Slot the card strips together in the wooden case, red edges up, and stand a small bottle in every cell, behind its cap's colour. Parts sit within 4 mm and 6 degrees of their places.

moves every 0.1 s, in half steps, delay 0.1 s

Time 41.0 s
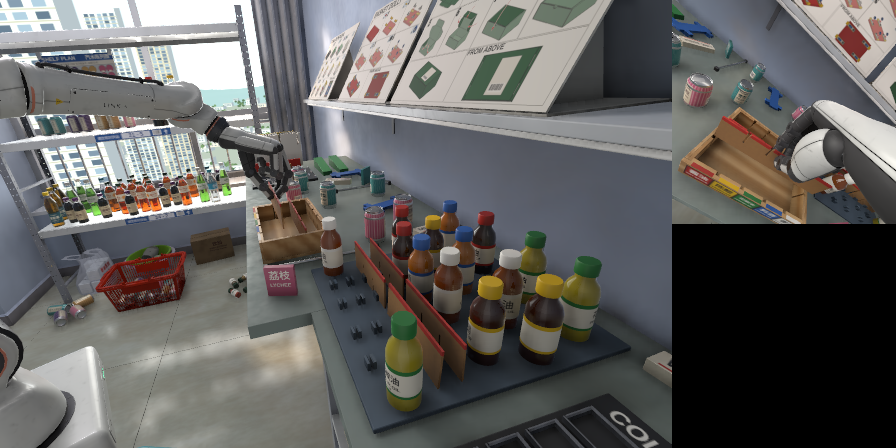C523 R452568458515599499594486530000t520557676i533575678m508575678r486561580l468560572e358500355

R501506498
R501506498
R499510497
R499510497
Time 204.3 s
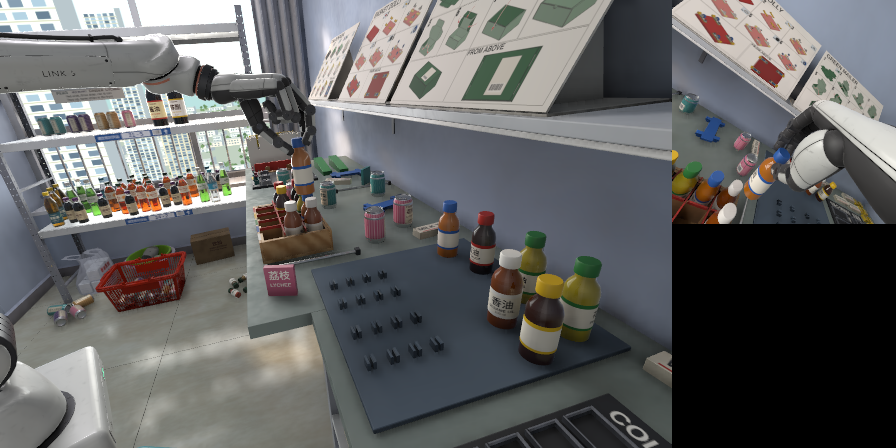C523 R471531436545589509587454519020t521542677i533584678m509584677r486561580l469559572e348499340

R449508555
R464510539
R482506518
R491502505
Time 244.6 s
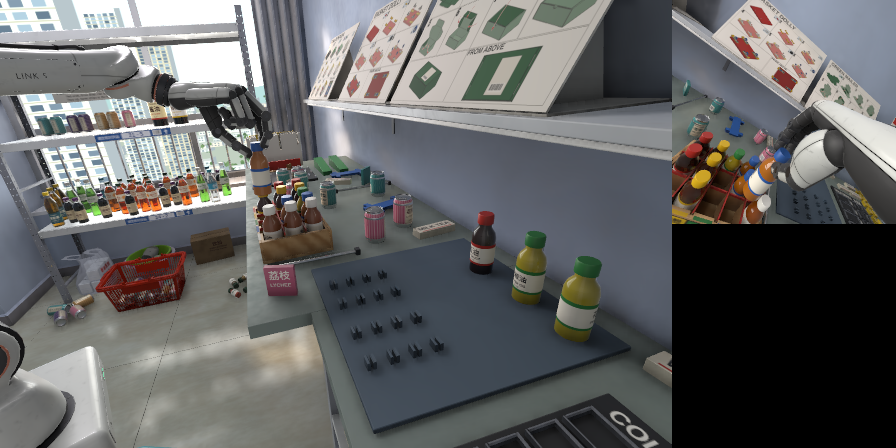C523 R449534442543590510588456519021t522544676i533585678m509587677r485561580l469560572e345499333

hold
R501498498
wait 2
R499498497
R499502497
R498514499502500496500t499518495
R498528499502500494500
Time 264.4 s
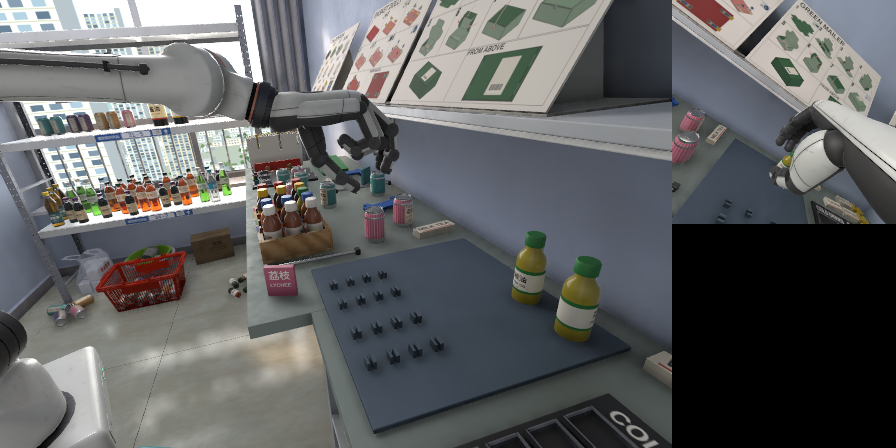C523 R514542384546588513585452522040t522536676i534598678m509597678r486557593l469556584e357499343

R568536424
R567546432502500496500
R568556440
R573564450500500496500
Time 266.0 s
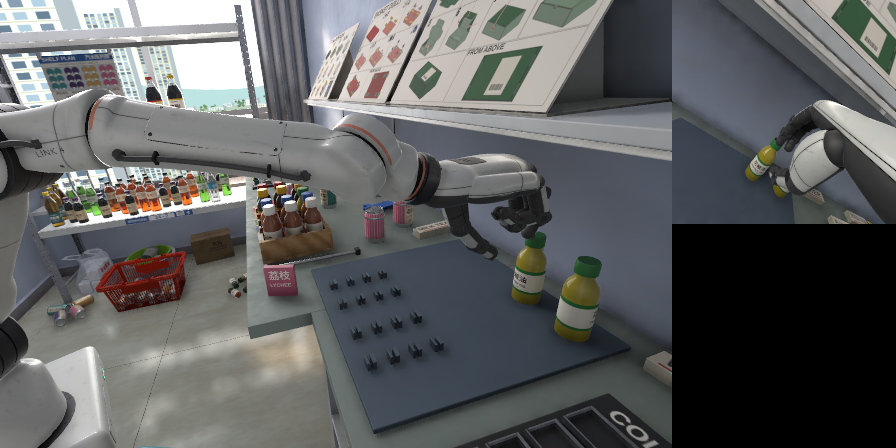C523 R561565364548587513584450522040t522536676i534598678m509597678r486557593l469556584e400514342

hold
R497496503
R495496507
hold
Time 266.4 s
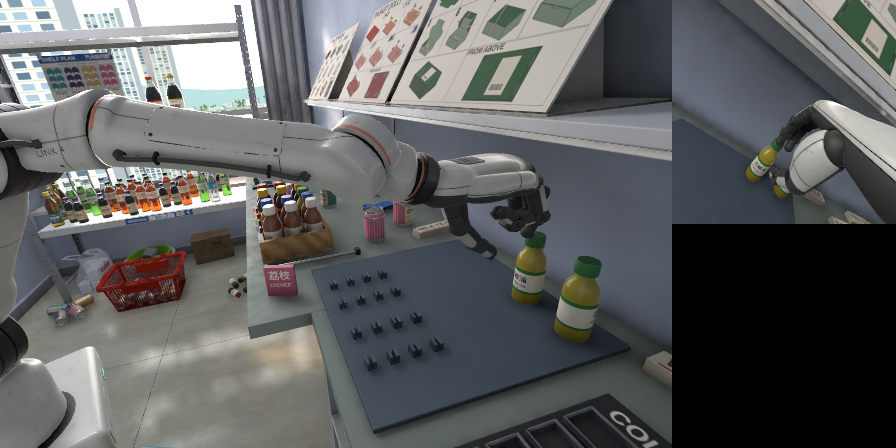C523 R560565365548587513584450522040t522536676i534598678m509597678r486557593l469556584e400514342

hold
R500496500
R516498504
R533500509
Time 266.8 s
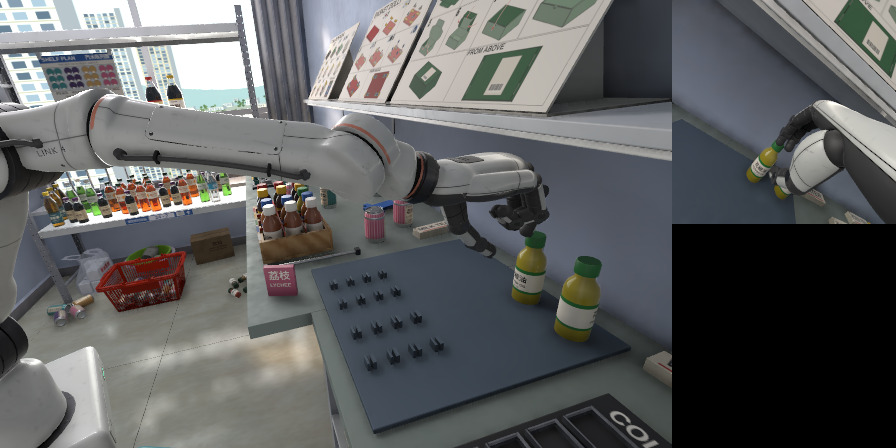C523 R562565365548587513584450522040t522536676i534598678m509597678r486557593l469556584e402515343

R547504513
R550502514
R543502511
R531502509
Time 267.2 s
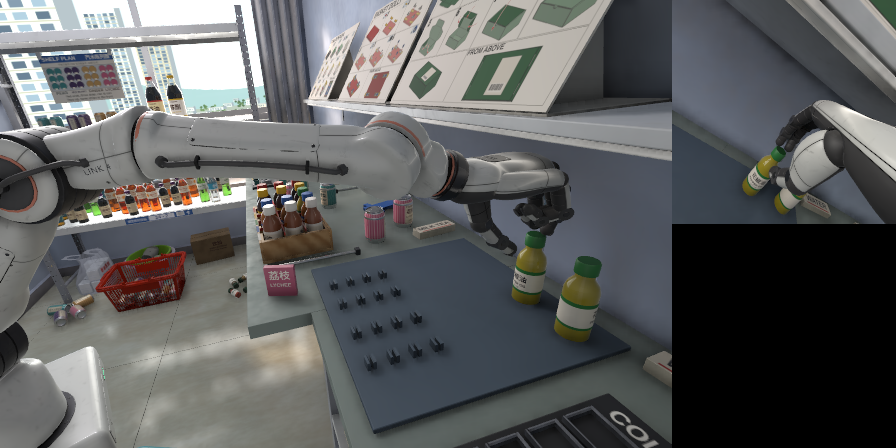C523 R572567368547587513584451522040t522536676i534598678m509597678r486557593l469556584e412524344

R517510505
R506516502
R499510502
R497502501
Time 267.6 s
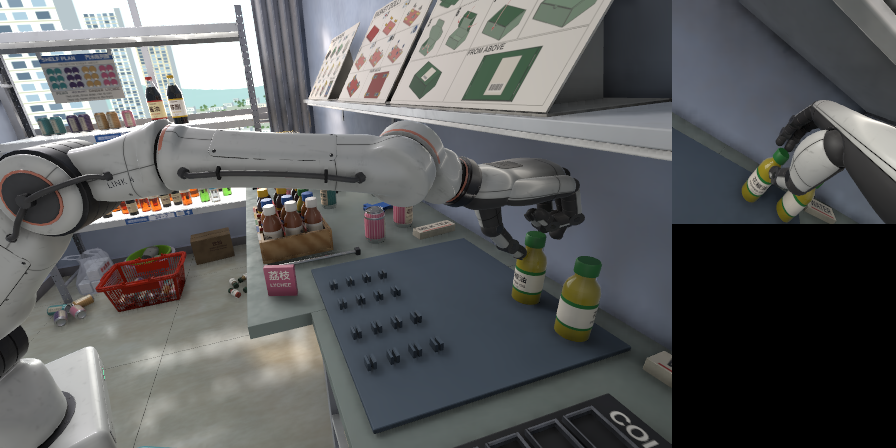C523 R575570369548587513584451522040t522536676i534598678m509597678r486557593l469556584e414526344

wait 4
R498496499
hold
R496498498
R496498498
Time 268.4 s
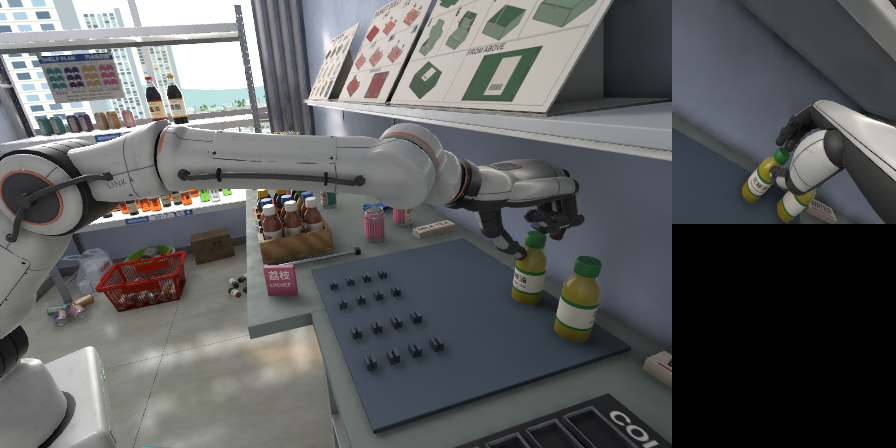C523 R575570369548587513584450522040t522536676i534598678m509597678r486557593l469556584e414526344

hold
Rt499502500i500496500m500497500
Rt499504500i500494500m500495500
Rt500504500i500494500m500495500
Rt500504500i500494500m500495500
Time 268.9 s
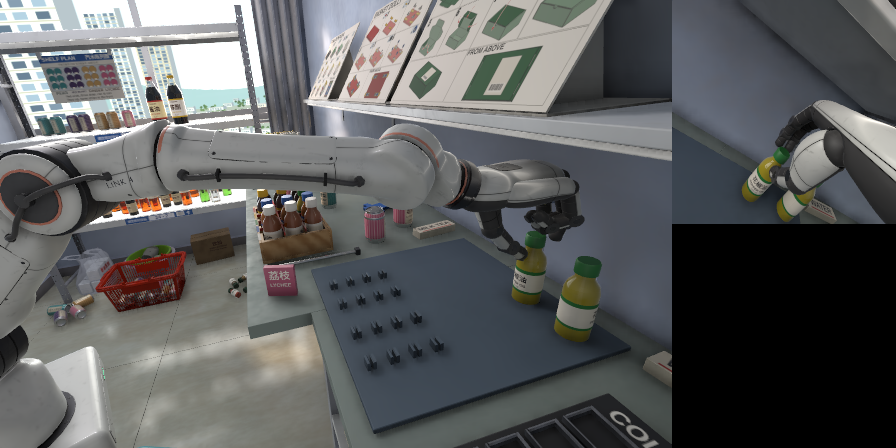C523 R575569368548587513584450522033t521538676i534593678m509593678r486557593l469556584e414526344

Rt500504500i500494500m500495500
Rt500504500i500494500m500495500
Rt500499500i500498500m500495500
Rt500503499i499497499m500498499
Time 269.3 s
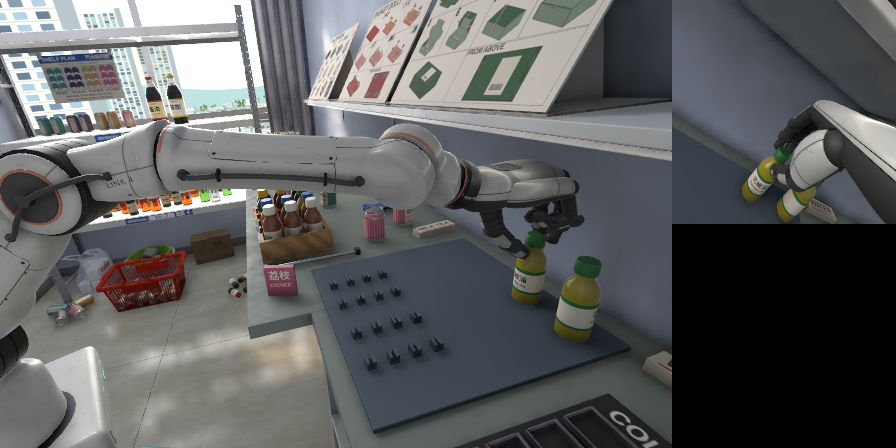C523 R575569368548587513584450522025t521541677i534587679m509588678r486557593l469556584e414526344

Rt501511498i499494498m500496498r500500498l501500498
Rt502518496i499491497m500494497r500500496l501501496
Rt501513497i499493498m500495498r500500496
Rt501513497i499492498m500494498r500500496l501501496
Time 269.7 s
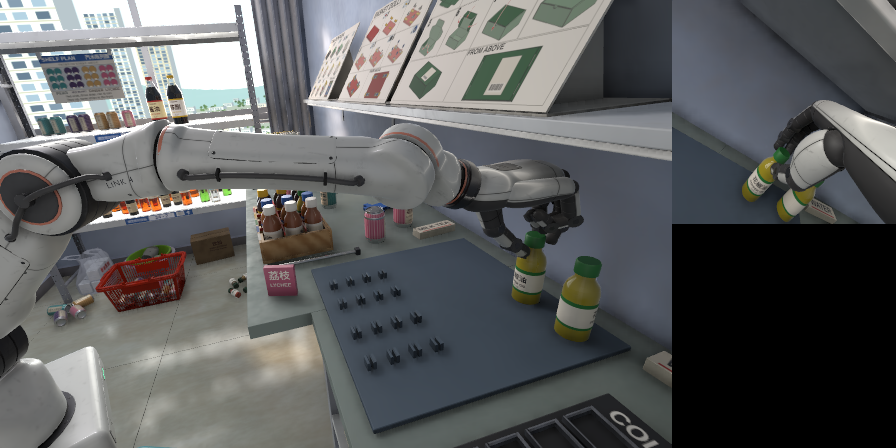C523 R575569368548587513584450522022t521543676i534586678m509587678r486557590l470556581e414526344

R498496499i498491498r500500496l501501497
R498486499t501513496m499493497r500501496l500501497
R494478498t501514496r500501496l500501497
R479476493t501515496r499501496l500501497
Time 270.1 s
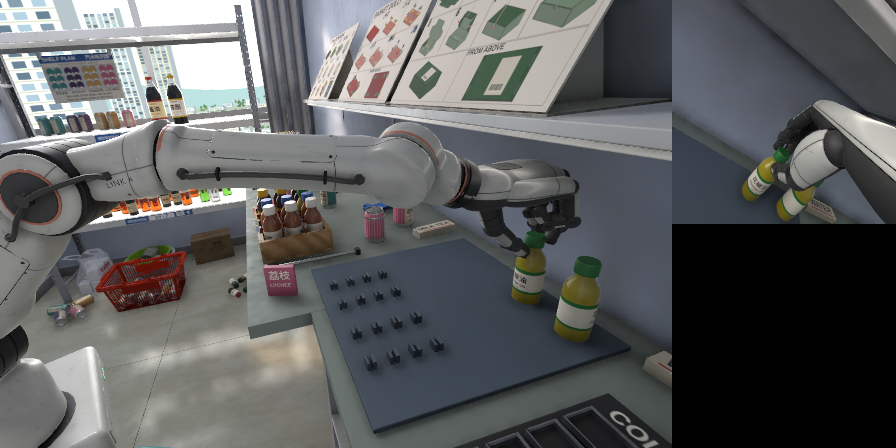C523 R575568368548587513584451522021t521543676i534585679m509585677r486558585l470558577e414526344

R459484489t502518495i499492497r499501496l500501497
R443490485m500494498l500501497
R436496482t503519495i498491497m500493498r500502498
R434496481i498491497r500502498
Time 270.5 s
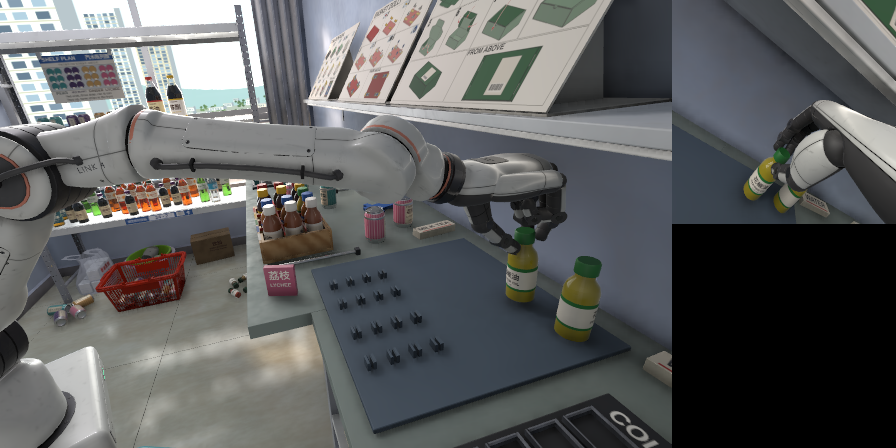C523 R566566365549586513584450522020t521543676i534584678m508585677r486559581l469559573e404517342

R431494482499498502500m500493497l500500499
R427492483
R423486483
R421474491
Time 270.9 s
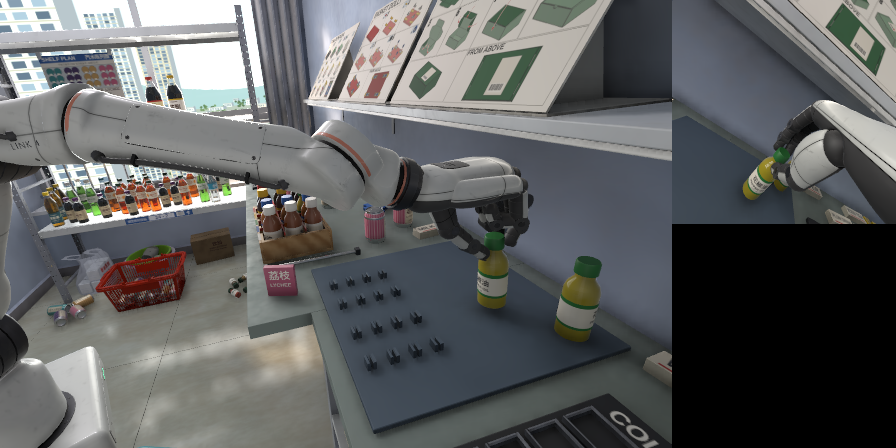C523 R552565361549586513583449522020t521543676i534584678m509585677r486561579l469559572e390508341

R421462502
R424450521498500504500
R426438537
R428434553500500504500
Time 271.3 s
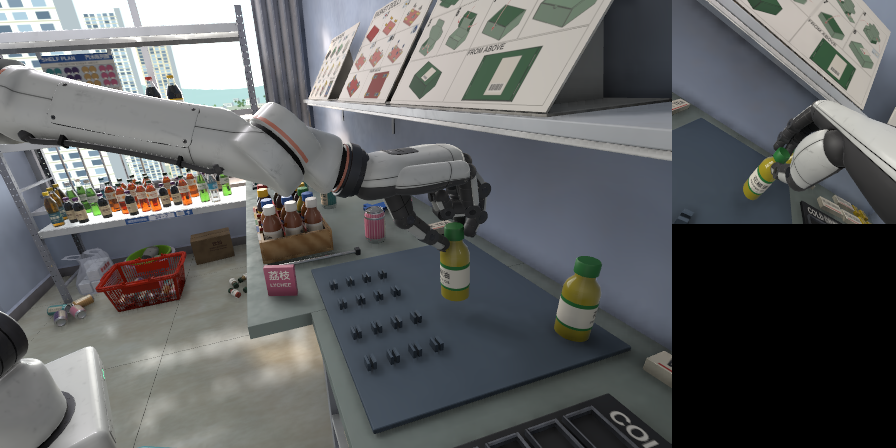C523 R535556363549586513584450522020t521543676i534584678m509585677r486561579l469559572e373502342

R432440560
R434448570498500504500
R432454576498500504500
R431460582500502504500
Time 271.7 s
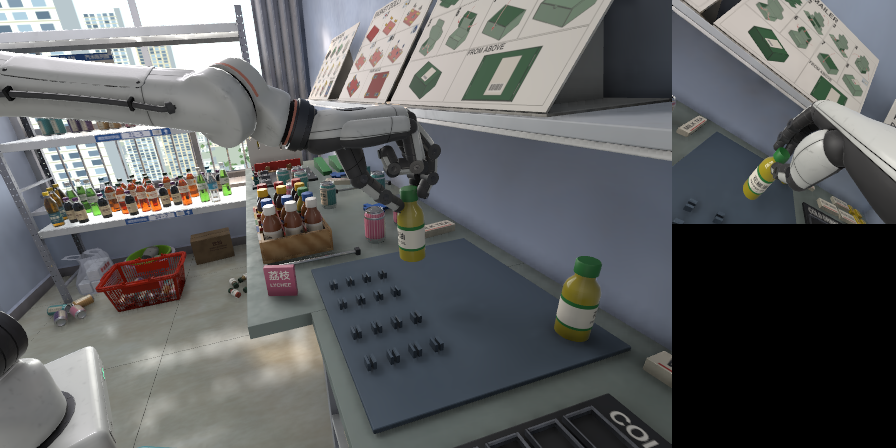C523 R521545377548587512584451521020t521543676i534584678m509585677r486561579l469559572e359499343

R433468583
R434472587498500504500
R432474586498500504500
R432476586
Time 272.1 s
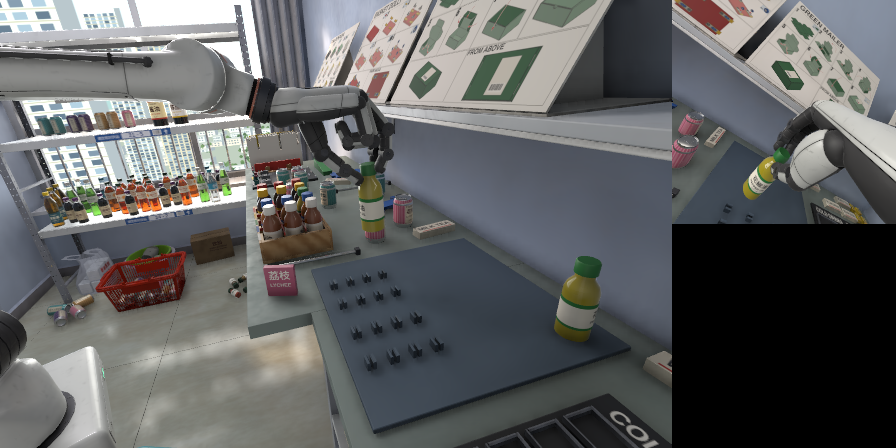C523 R506538395546588511585452521020t521543676i534584678m509585677r486561579l469559572e351498342

R434478585501500503500
R434480587
R434480587500500504500
R434482585
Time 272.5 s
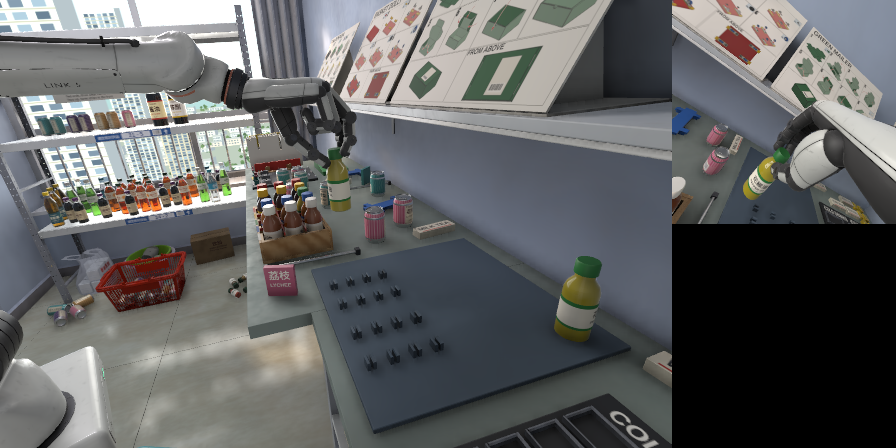C523 R492534414546588511586453520020t521543676i534584678m509585677r486561579l469559572e347499340

R434486587501500503500
R433490589501500503500
R434492585
R434496585498500504500
